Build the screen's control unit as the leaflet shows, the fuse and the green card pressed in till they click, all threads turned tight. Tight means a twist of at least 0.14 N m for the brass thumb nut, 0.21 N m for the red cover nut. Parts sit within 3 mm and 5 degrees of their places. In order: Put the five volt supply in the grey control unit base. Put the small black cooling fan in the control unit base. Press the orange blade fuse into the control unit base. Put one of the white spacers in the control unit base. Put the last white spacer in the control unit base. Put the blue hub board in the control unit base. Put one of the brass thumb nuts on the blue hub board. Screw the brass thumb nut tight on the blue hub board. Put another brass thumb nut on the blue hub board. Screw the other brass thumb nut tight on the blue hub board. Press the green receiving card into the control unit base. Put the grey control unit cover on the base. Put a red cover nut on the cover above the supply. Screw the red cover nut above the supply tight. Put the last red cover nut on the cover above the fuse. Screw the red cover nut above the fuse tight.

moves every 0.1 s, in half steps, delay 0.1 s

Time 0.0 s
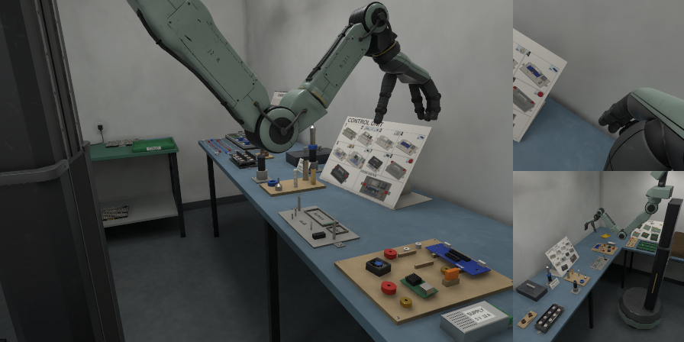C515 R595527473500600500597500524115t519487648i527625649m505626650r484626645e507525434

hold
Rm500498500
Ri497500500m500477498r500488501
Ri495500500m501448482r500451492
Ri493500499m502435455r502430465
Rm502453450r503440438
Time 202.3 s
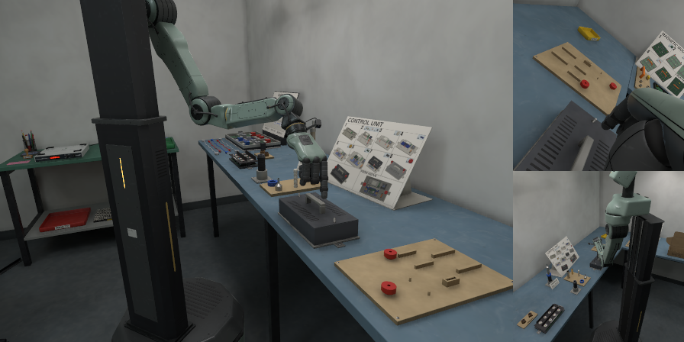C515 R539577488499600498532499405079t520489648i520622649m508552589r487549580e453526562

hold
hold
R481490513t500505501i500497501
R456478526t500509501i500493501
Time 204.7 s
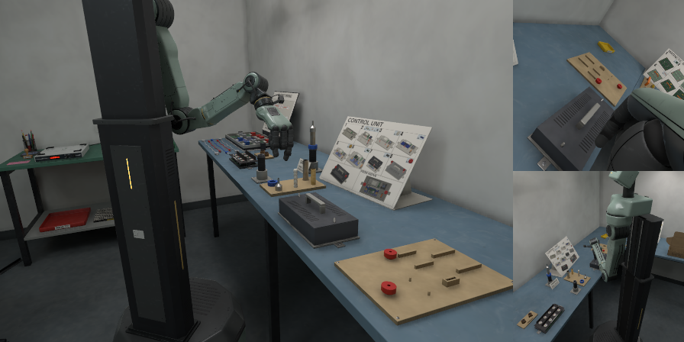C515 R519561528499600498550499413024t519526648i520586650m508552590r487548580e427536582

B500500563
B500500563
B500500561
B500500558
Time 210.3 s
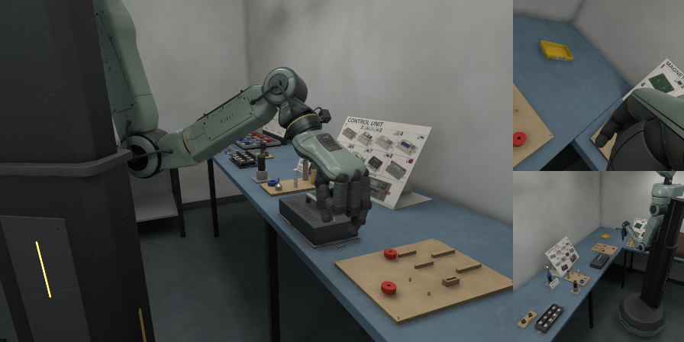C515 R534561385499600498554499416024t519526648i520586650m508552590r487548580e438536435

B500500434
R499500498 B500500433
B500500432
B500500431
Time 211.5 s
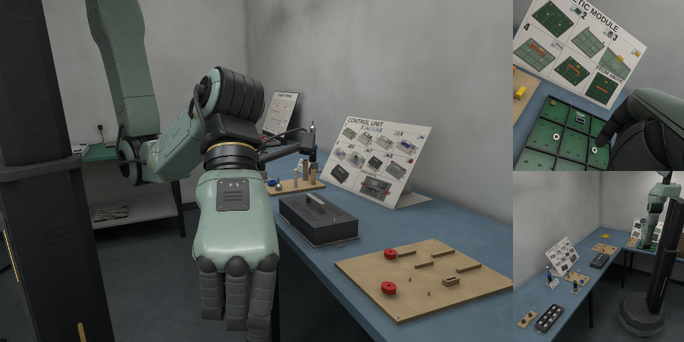C515 R494561326499600499500499400024t519526648i520586650m508552590r487548580e441536420

B500500455
B500500460
R501500502 B500500465
B500500471
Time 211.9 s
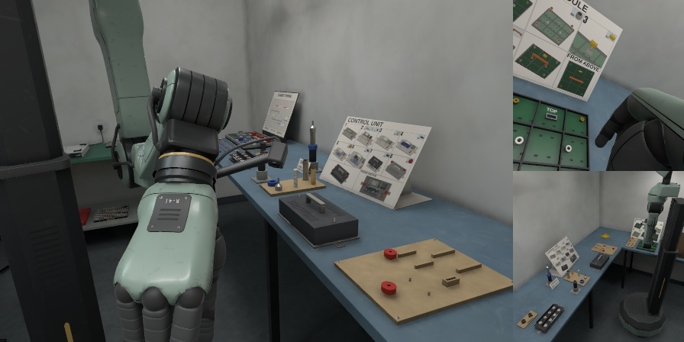C515 R480561316499600499487499401024t519526648i520586650m508552590r487548580e441536417

B500500477
B500500483
R503500501 B500500490
hold
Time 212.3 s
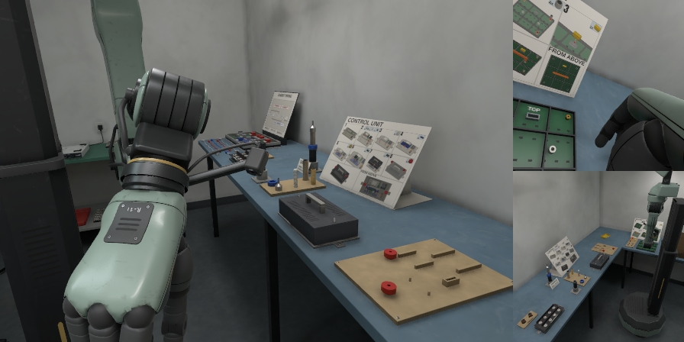C515 R473561312498600499480499402024t519526648i520586650m508552590r487548580e440536415

hold
hold
R516506516500492500500
R535512534500484500500
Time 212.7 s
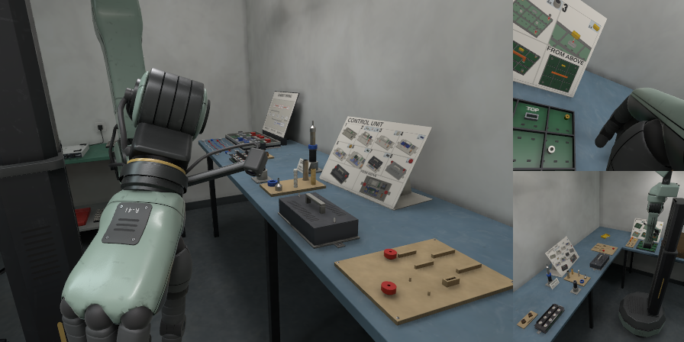C515 R474561312498600499481499402024t519526648i520586650m508552590r487548580e440536415

R552518552500478500500
R564520563500474500500
R571524571500470500500
R575524571501468497500
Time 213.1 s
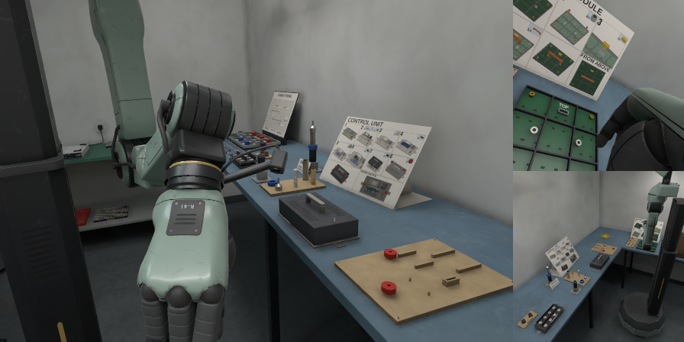C515 R486565324498600499498499400024t519526648i520586650m508552590r487548580e438537421

R575524569501468497500
R573524570501470497500
R573526572501468497500
R575526571501468497500
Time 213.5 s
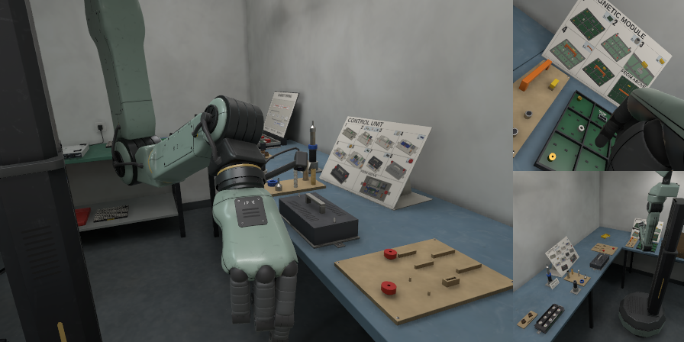C515 R502571340498600498522499402024t519526648i520586650m508552590r487548580e435538428

R575524571501468497500
R575524571504468499500
R575526571504468499500
R576526573501468497500
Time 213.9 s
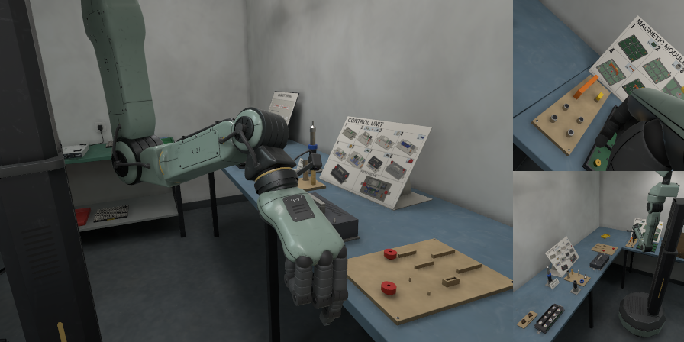C515 R521577358499600499547500412024t519526648i520586650m508552590r487548580e434538430

R575526571501468497500
R575524571502468499500
R575524571504468499500
R575524571503468497500
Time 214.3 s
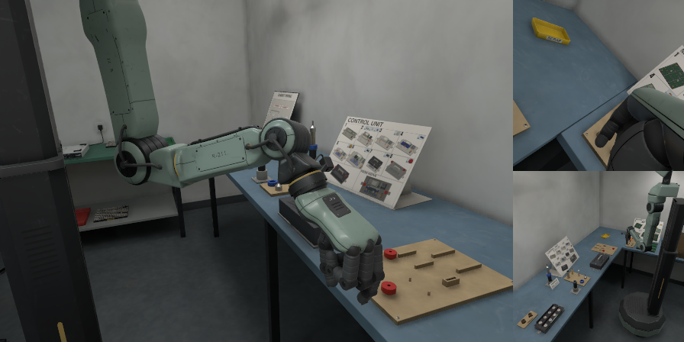C515 R536582372499600499565500424024t519526648i520586650m508552590r487548580e436538430

R575524571501468497500
R575524571501468497500
R572522566501470497500
R568520561502472499500
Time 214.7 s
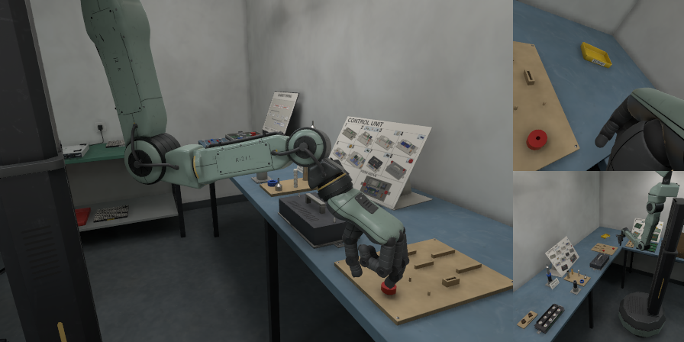C515 R552587387499600499581500442024t519526648i520586650m508552590r487548580e442537429

R553516549502478499500
R540512537503484497500
R521506518
hold
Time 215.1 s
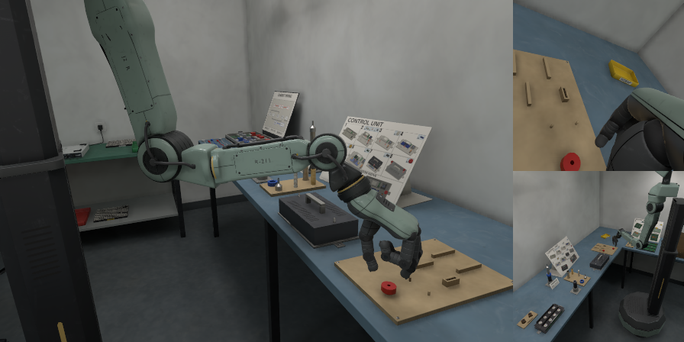C515 R562591397500600500589500454024t519526648i520586650m508552590r487548580e450536428

hold
R500500500500498500500
hold
R500500500500500500500
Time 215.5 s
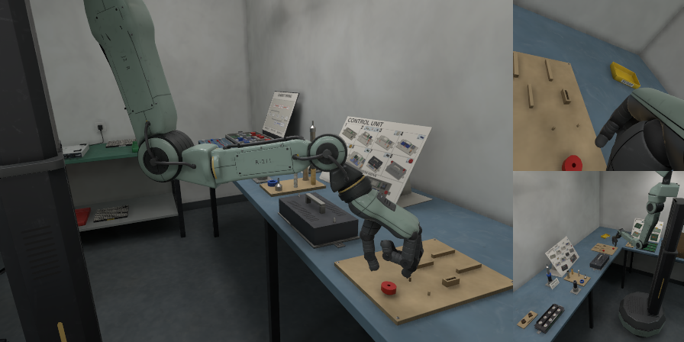C515 R563591397500600500589500455024t519526648i520586650m508552590r487548580e450536428

R500502500
R501518504
R503534508
R503542508
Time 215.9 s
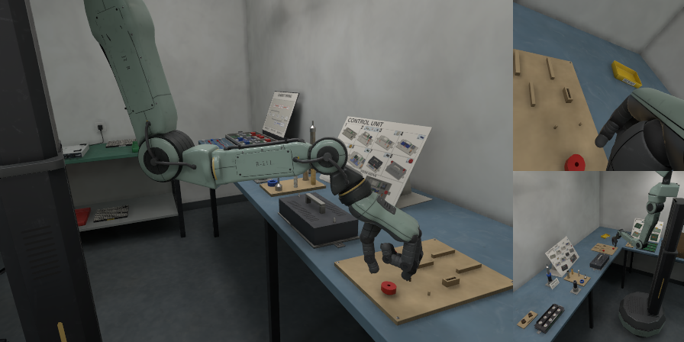C515 R563594398500600500589500455024t519526648i520586650m508552590r487548580e450536428

R504540507
R504534505
R501526504
R501516504
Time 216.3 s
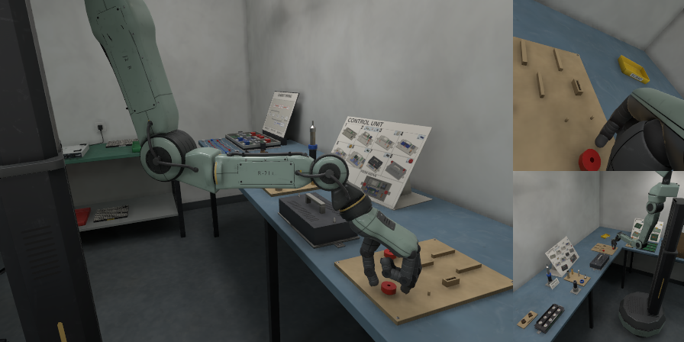C515 R564603399500600500589500455024t519526648i520586650m508552590r487548580e451536428

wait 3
Rt500503500i500497500
Rt500504500i500496500
Rt500504500i500496500
Rt500503500i500496500
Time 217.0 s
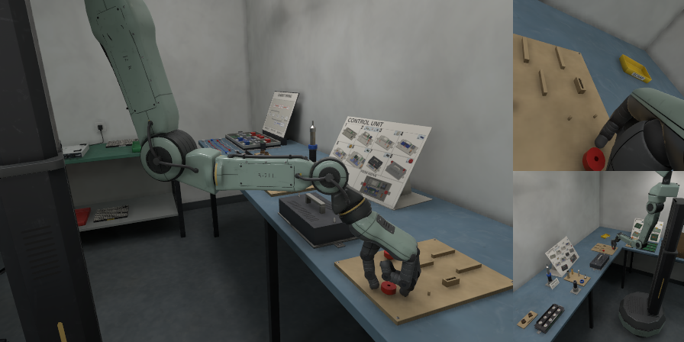C515 R564603399500600500589500455021t519528648i520584650m508552590r487548580e451536428

Rt500503500i500496500
Rt500503500i501496500
Rt500503500i501496500
Rt500503500i501496500
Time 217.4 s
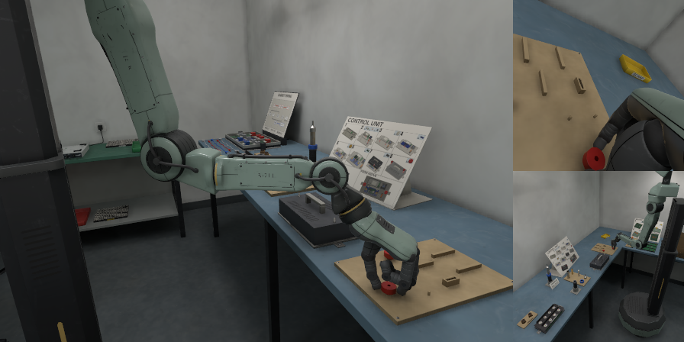C515 R564603399500600500589500455014t520532648i521579650m508552590r487548580e451536428

Rt500503500i500496500
Rt500501500i500498500
Rt500506498i500494498m500500498r500500498
Rt501510497i501490497m500499496r500500496
Rt501512497i501489497
Rt501512497i502489497m500500496r500500496
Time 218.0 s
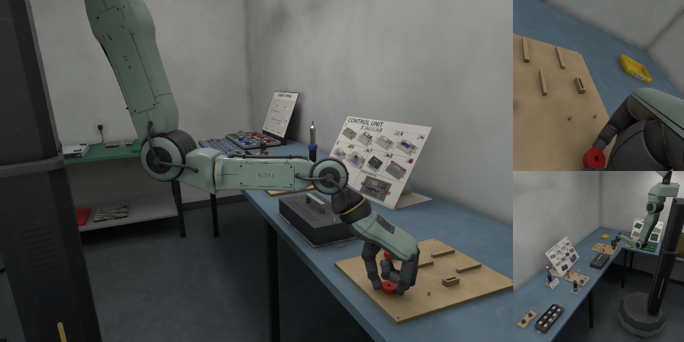C515 R564603399500600500589500455011t520534648i521577650m508552587r487549577e451536428

Rm500500496r500500497
Rm500500496r500500497
Rm500500496r500501497
R500490500
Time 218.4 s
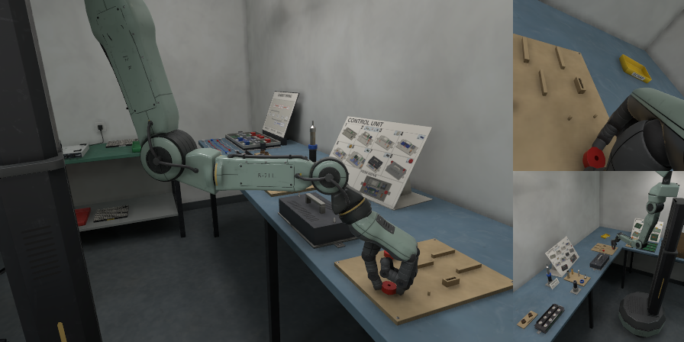C515 R564603399500600500589500455010t519535648i521577650m508552582r487549572e451536428

R500474500m500500496r500501497
R497466510500498500500
R492468526500492500500m500501497r500501497
R484470552500484500500
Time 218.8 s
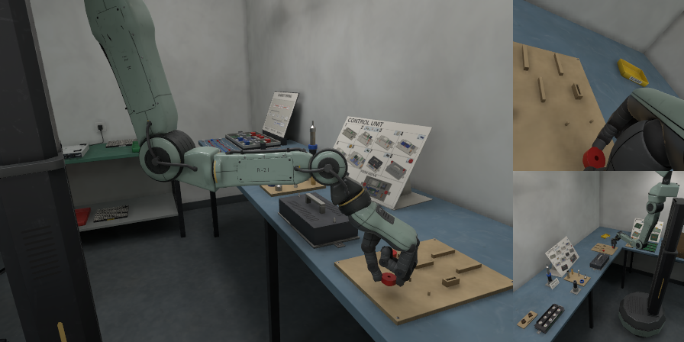C515 R563598401500600500590500456010t519535648i521577650m508552578r487550570e450536428

R477472580500476500500
R474474598500470500500m500501498r500501499
R472478603500468500500
R471478605503468501500
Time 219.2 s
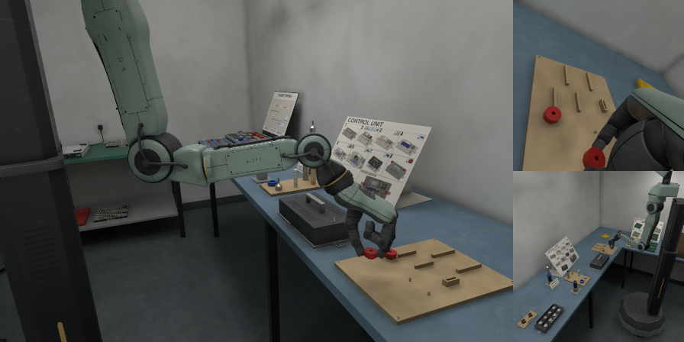C515 R559592419501600499596499474011t519535648i521577650m508554576r487551568e443537431

R472478603503468501500
R473478605503468501500
R473480605503468501500
R471480605503468501500
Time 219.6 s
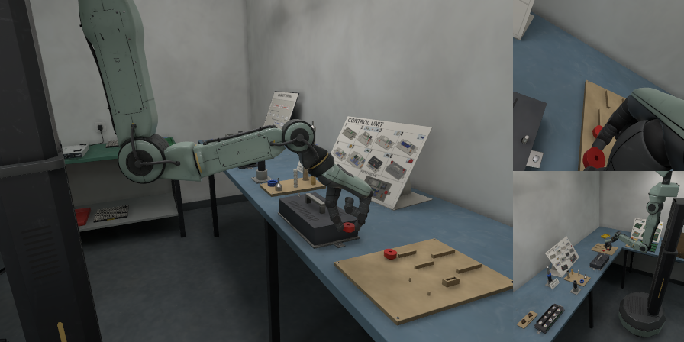C515 R551586444501600499600499500011t519535648i521577650m508554575r487551567e436538433

R471478605502468499500
R473478605502468499500
R473478605503468501500
R473478605503468501500
